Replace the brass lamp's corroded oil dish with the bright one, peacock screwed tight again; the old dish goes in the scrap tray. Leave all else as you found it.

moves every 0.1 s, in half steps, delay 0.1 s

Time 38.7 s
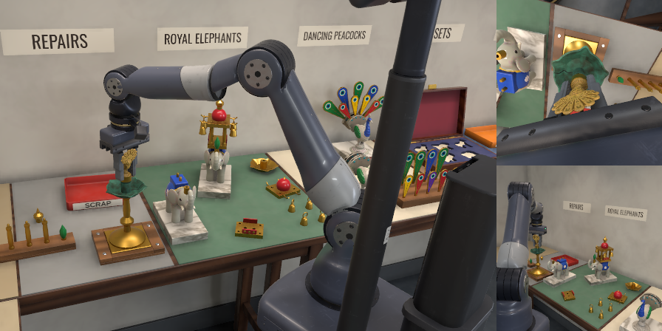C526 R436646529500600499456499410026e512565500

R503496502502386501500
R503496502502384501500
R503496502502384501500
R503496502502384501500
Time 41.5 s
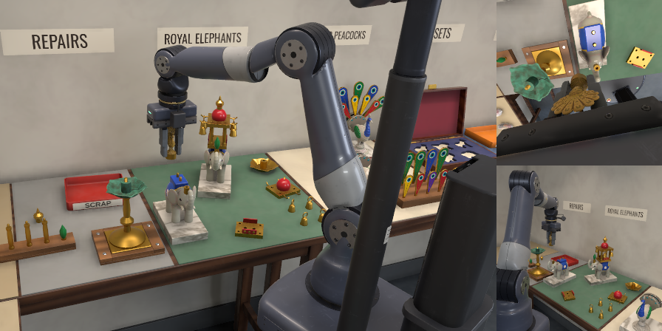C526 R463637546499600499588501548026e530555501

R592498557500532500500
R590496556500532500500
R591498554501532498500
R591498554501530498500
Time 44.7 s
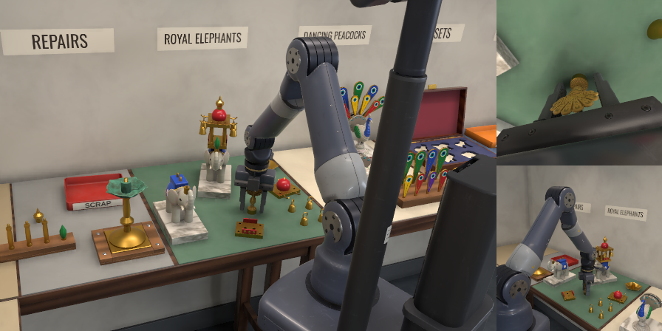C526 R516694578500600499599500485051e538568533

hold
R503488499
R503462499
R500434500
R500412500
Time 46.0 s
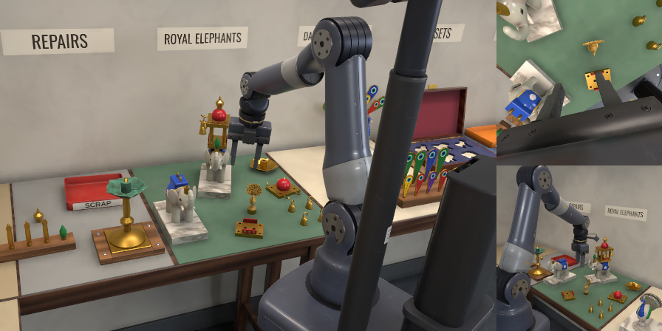C526 R503653568491599507600508505051e548550503

R421474437516468513500
R419474438517466511500
R417476437517466511500
R417476437517468511500
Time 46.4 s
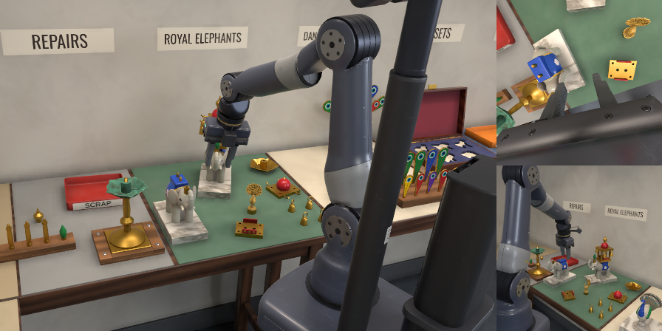C526 R487648556482597515595513528043e549548495

R418474435520468510500
R418474435521466509500
R421474437522468507500
R418474435523468508500
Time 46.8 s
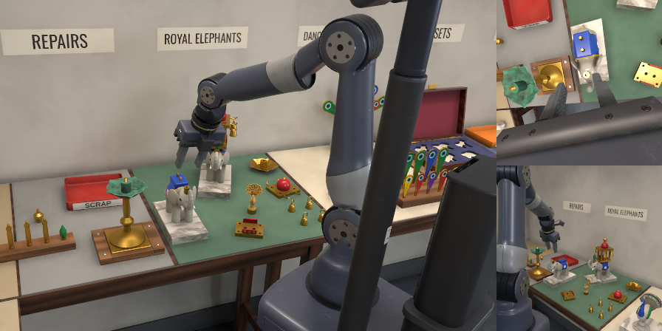C526 R467642540470592524582512556043e548548488

R419478438522470507500
R416490446523472505500
R414510459521474504500
R427540488514482504500
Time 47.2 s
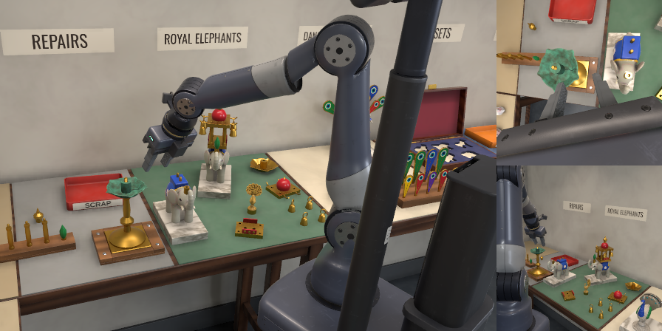C526 R451639528461586532569504572043e544548486

R442558508508490503500
R466550516
R483536515
R489526514
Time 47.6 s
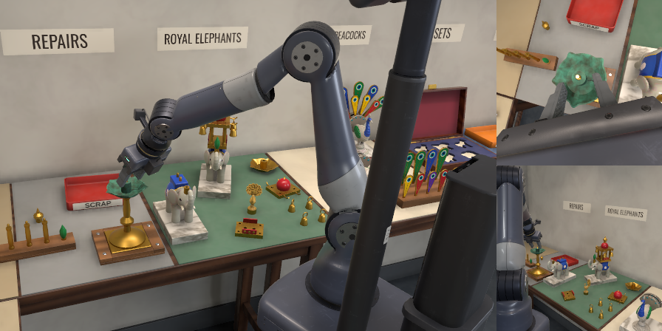C526 R437649528457583534562500579043e530553489

R493518510
R498508506
hold
hold
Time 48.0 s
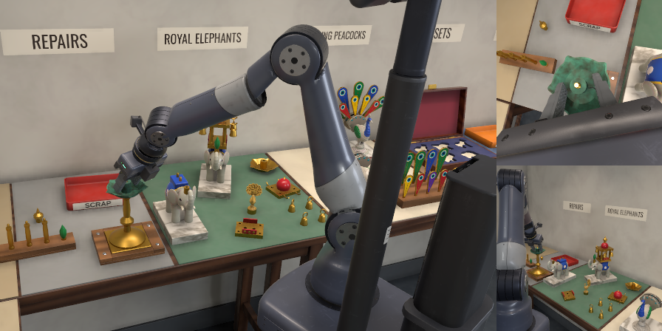C526 R435653530457583534562500578043e526555491

R503498499500500500470
hold
hold
hold
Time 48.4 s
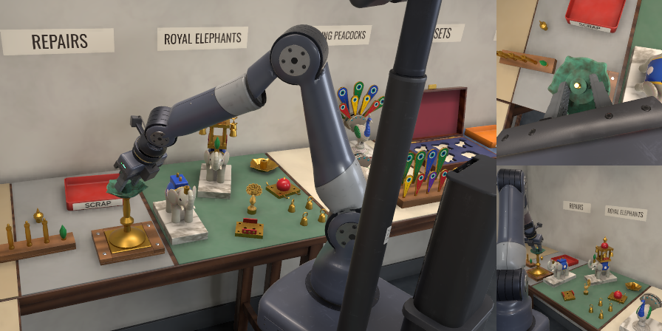C526 R435653530457583534562500578030e526555491

hold
hold
hold
R502482501
R502460501
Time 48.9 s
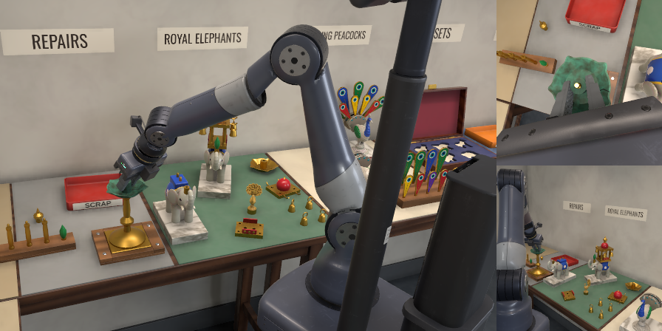C526 R435653530457583534562500578022e526555491

R503444499
R502440501
R491444521500502500500
R476450549500506500500
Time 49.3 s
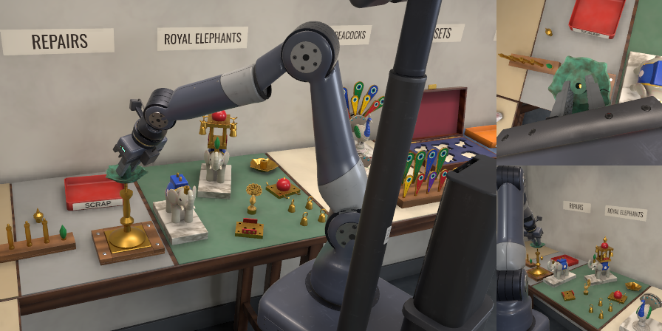C526 R434640531457584535563500578022e531553490

R462470570500508500500
R454492587500508500500
R448504595501510503500
R449506593501510503500
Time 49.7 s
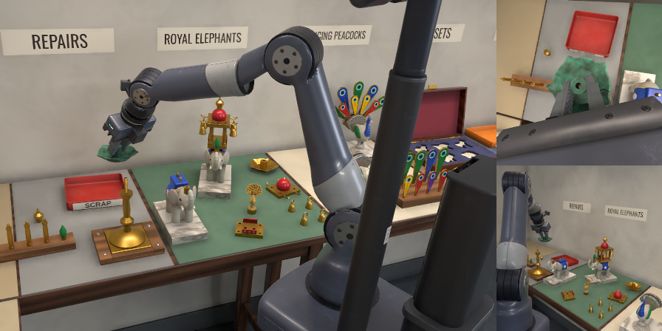C526 R424637549460584537568500574022e521559497

R449508593502510501500
R450510592502510501500
R451518590502510501500
R453528588502510501500
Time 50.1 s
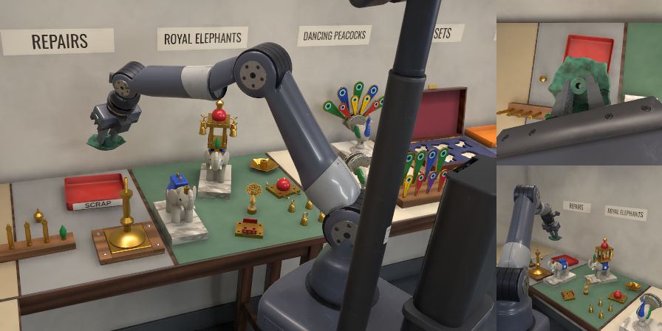C526 R414639567462584539572500569022e511568506

R456544583502510501500
R462558573501508503500
R470576557501506503500
R480588539502504501500
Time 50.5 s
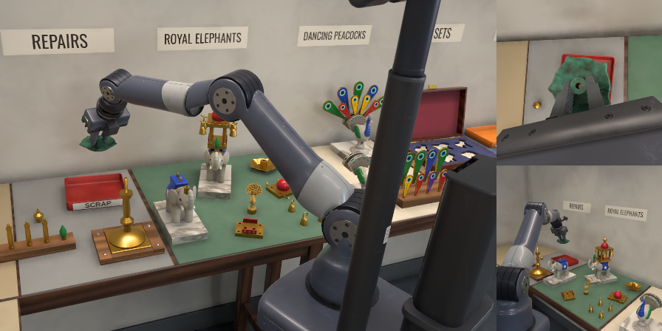C526 R404653585465584542577500564022e496590519

R489596521
R496598509
R502586501
R503566499
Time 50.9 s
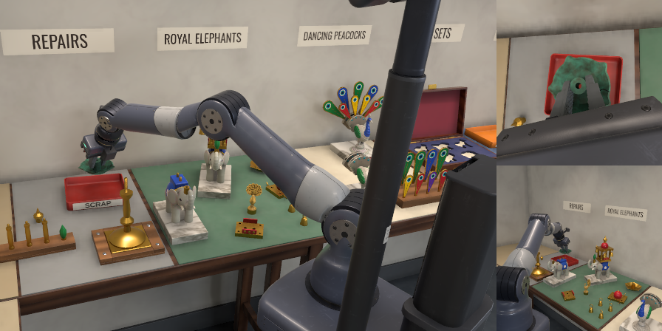C526 R402673589465583543578500563022e492600522

R503536499
hold
hold
hold
hold
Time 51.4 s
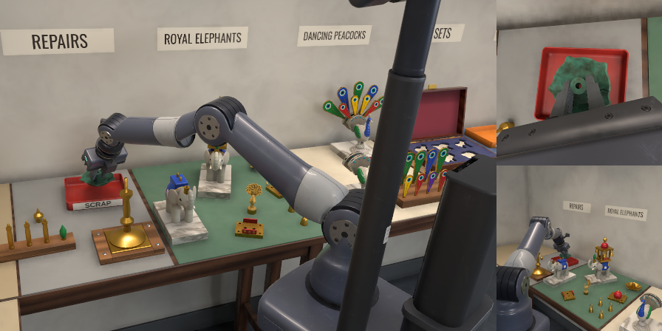C526 R402680589465583543577500563022e491604523

R499518497
R497540498
R496544500
R496532500
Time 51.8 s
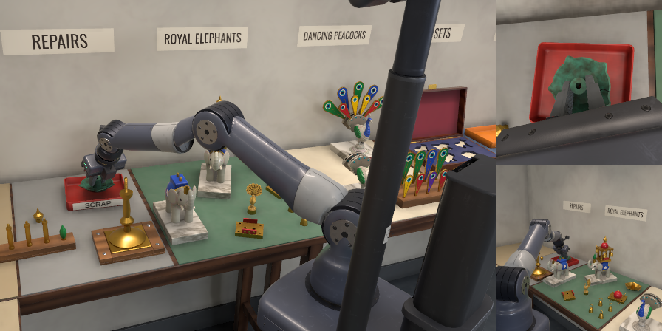C526 R401686588465584543578500563022e490607523

R497524498
R499516497
R501506498
R503502499
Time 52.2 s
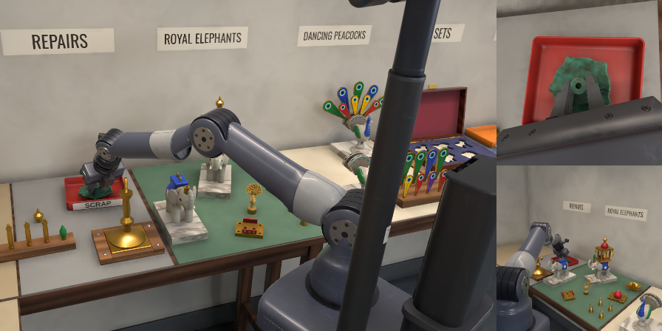C526 R400691588465583543577500563022e488611523

hold
hold
R503498499
hold
hold
hold
R503496499
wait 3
R503498499500500500521
hold
hold
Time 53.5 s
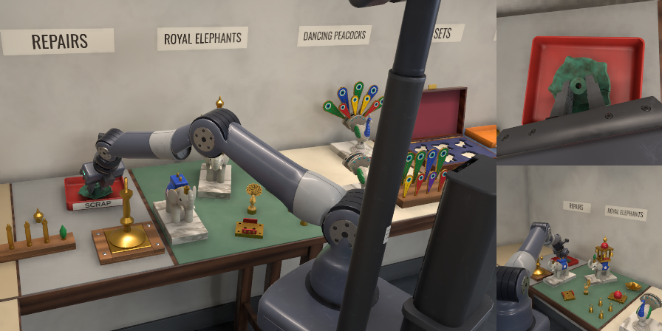C526 R400690588465583543577500563032e488611523

hold
hold
hold
R503492499
R506470494
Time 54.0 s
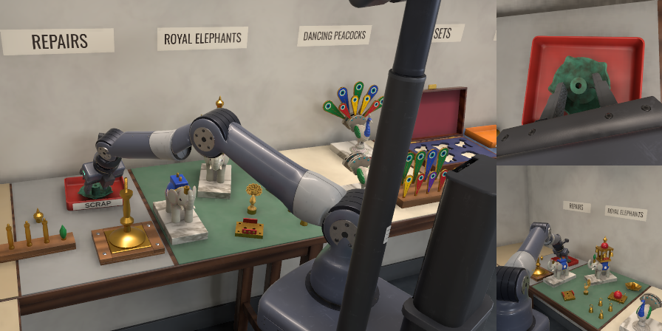C526 R400690588465583543577500563043e488611523

R512442489
R521412485
R534398481499502502500
R556398476497504501500
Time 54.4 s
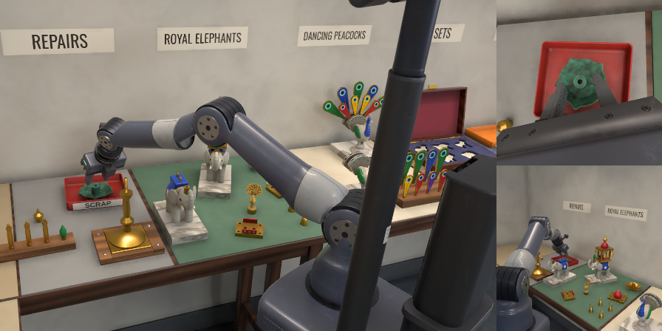C526 R402679586465583543577500563043e491601521

R579408477497504498500
R595424478497506498500
R606434480497508498500
R611438479498508496500
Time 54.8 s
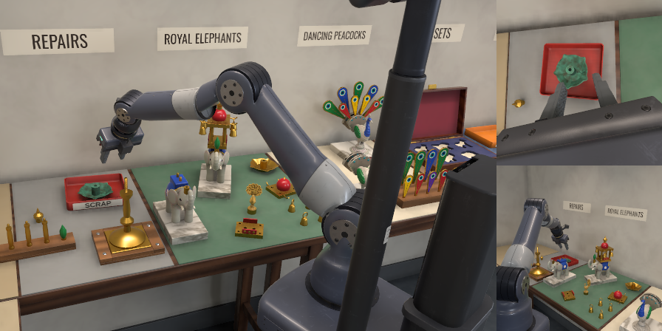C526 R420658580467584543580501560043e508574514

R613440480496508495500
R614448485495510497500
R617454492497512498500
R624462499497514498500
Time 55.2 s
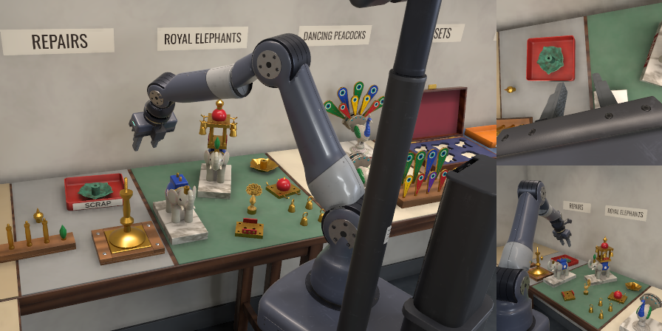C526 R442647577471586543583501555043e522562509

R624472504495516497500
R627482510495520497500
R628490516497522498500
R627500520497524498500
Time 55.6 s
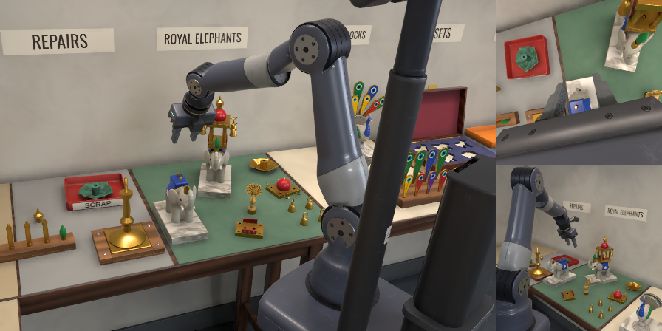C526 R472640578478587544590501543043e542551501

R627506527497524498500
R622512536499524497500
R620516546499524497500
R611522560499524497500
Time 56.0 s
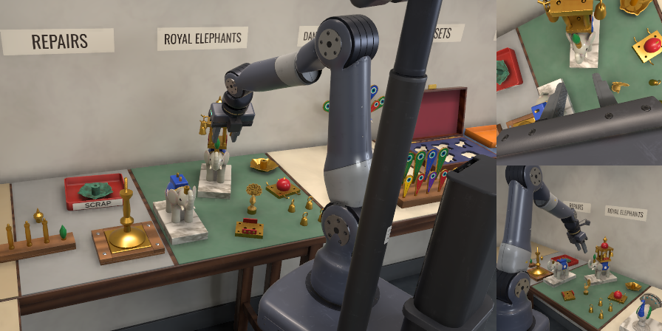C526 R496642583486588545596501529043e549549499

R601526572500522500500
R587530587500518500500
R578532598501518498500
R560534603501514498500
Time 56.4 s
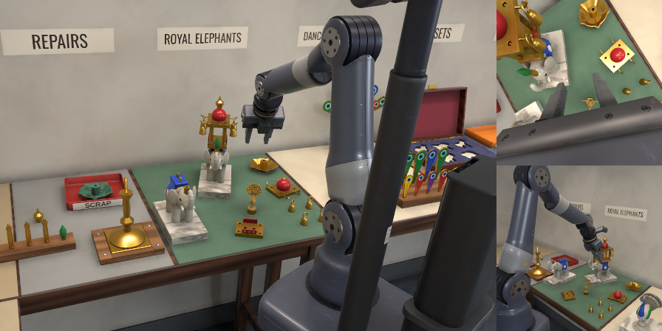C526 R518647598493589546599501513043e552551507

R548538610501512498500
R542540613501512498500
R536540611501510498500
R529550609502508501500
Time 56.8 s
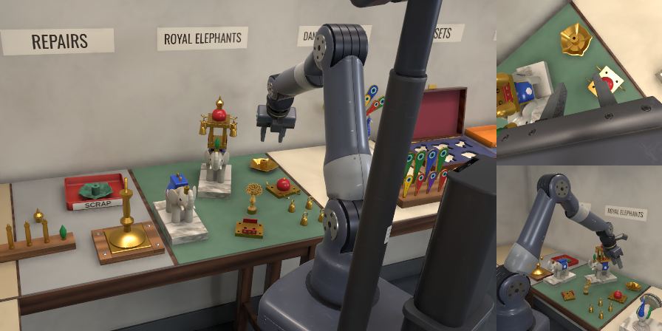C526 R529655621498589546600500503043e551559526

R519562600502504501500
R500576581
R482584562503496499500
R475572539503492499500
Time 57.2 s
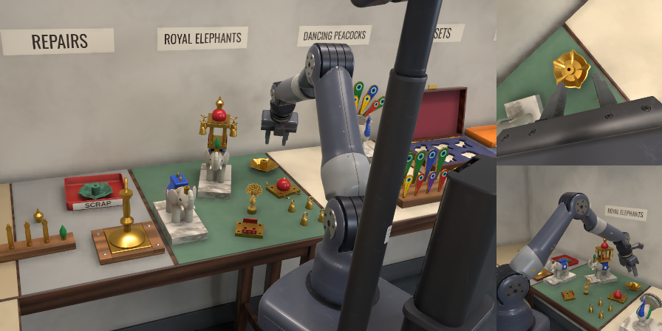C526 R533669643500589546600500499043e549575545

R479554522
R487526509
R494508501500498500500
hold
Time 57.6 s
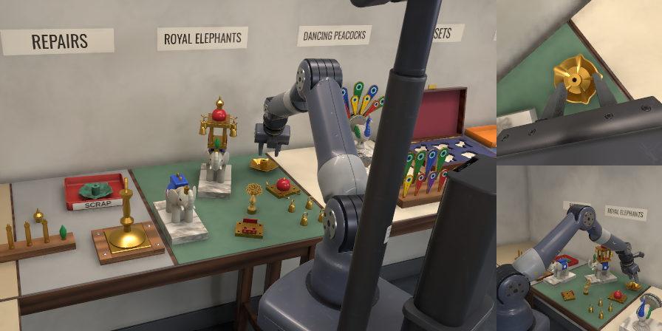C526 R529681649499588547600500502043e547585552

hold
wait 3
R499496497
hold
hold
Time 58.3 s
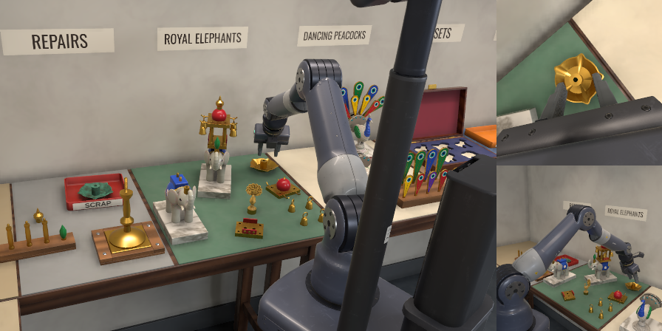C526 R529681649498588547600500503043e547585552

R499502497
R493518503
R488534511
R491540511
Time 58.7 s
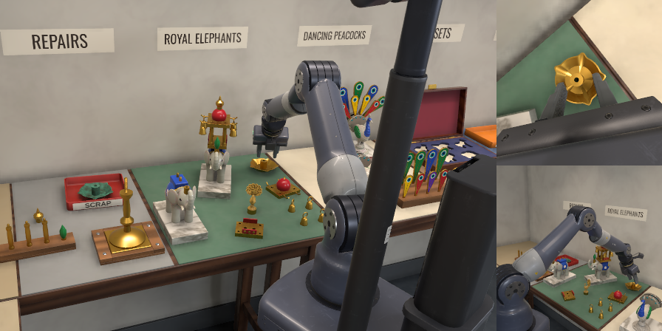C526 R528685650498589546600500503043e546588554

R496536507
R500528504
R502522501502500501470
R502510501
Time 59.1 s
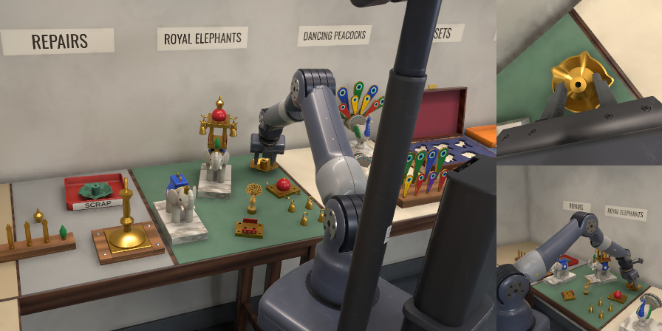C526 R527691652498588547600500503043e545592557

R503502499500500500500
hold
hold
hold
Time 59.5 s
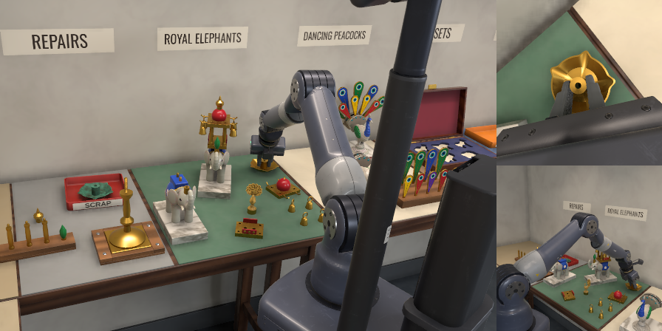C526 R527692652498588547600500503023e545593557

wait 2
R505480496500502500500
R512458493500504500500
R519426489500504500500
R525404480500506500500
R528394464500508500500
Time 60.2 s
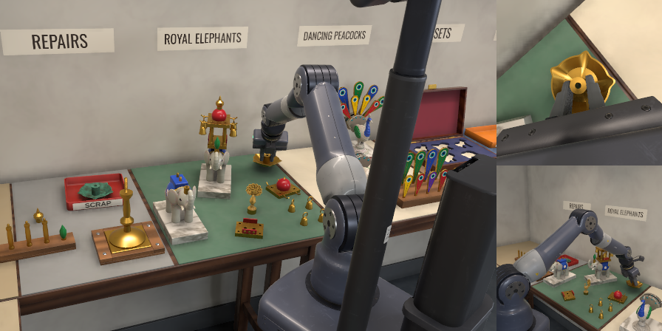C526 R529684651499589547600500501023e546587554

R529398445500508500500
R525410424
R522422407500504500500
R517434399500504500500
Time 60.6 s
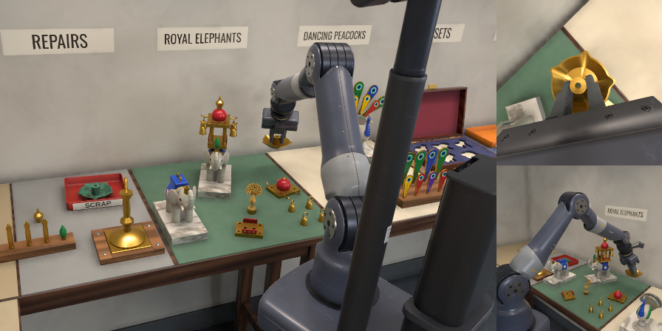C526 R535663639502588547600500496023e551570540

R509438394
R491446392498496499500
R473452390497490501500
R455458393497486501500
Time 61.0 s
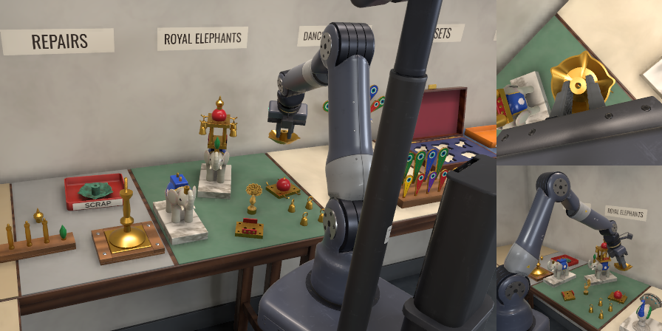C526 R536649613502588547600500497023e555553513

R439462399497482501500
R426470405498478499500
R418476406498476499500
R413478410499474502500
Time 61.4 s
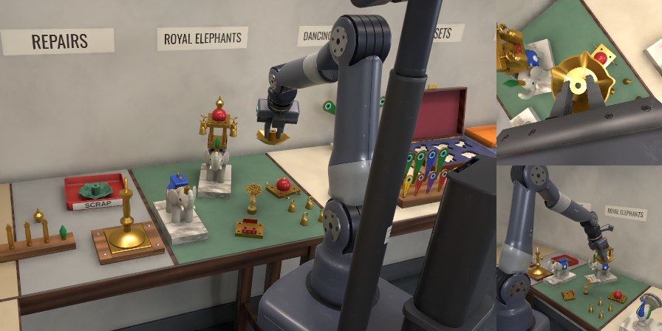C526 R523641592496589546599499511023e556548497

R409480413499472502500
R407482416499472502500
R404484419499472502500
R402486420500472500500
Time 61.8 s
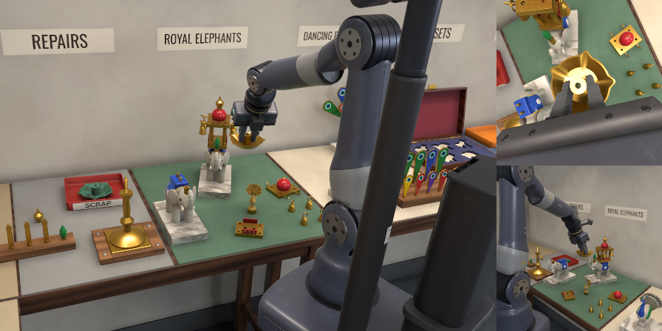C526 R506638575487589544596500528023e557547490

R399488421500472500500
R394488425499472502500
R395492427499472502500
R392494431499472502500
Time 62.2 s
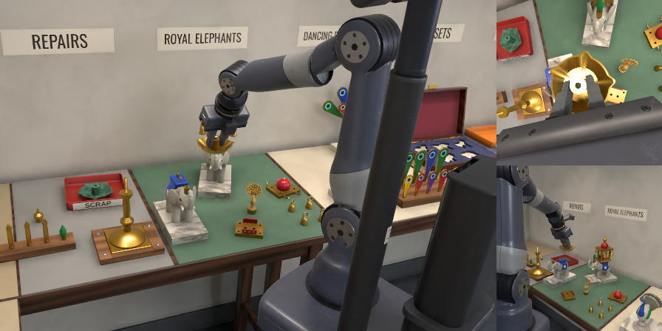C526 R484635559479589541589500546023e555546487

R390494431499472502500
R390496434499472502500
R389496436501472503500
R387496435501472503500
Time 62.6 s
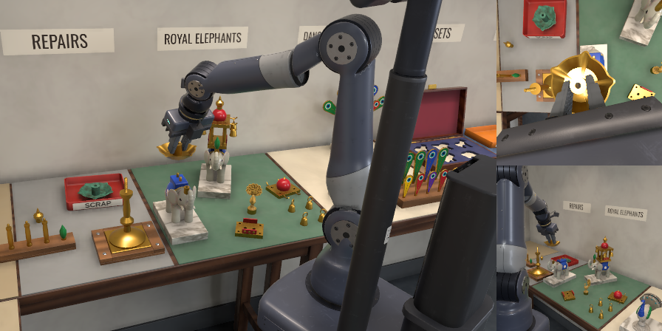C526 R458634542470589535576500565023e544548489

R393502438502474501500
R413520451502478501500
R441536467501484503500
R469538482
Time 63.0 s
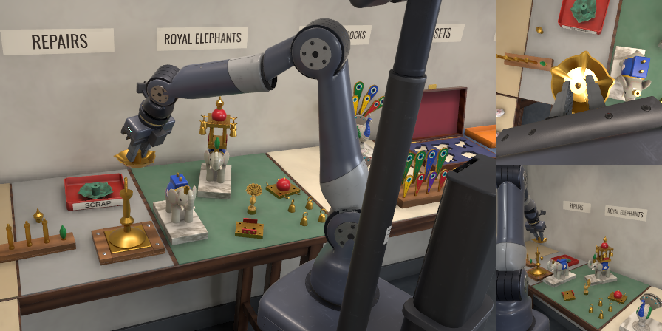C526 R440636532465589530565499576023e534551490

R490530493
R501516498
hold
hold
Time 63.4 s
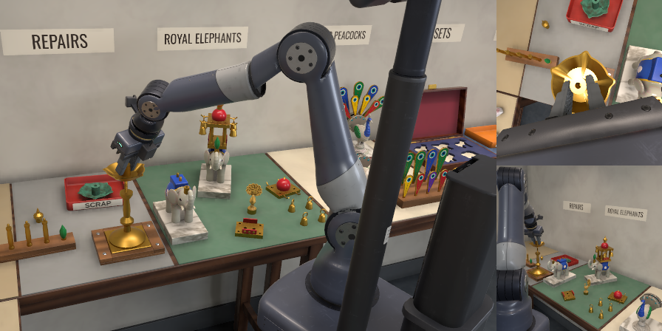C526 R435642529463588529562500578023e529553490

hold
hold
hold
R503498502
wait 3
R503498499
R503500499
R503502499
